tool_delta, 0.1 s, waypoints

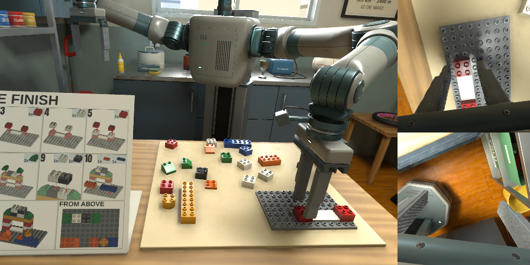R -402 128 991, 0 100 0, -90 0 44, 128. L 252 347 443, 0 100 0, -6 0 100, 47. Base. Camera 399, 2 39 92, 100 -5 0

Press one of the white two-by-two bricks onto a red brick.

R500501500500500500500 L566598473500500536500 B500500500
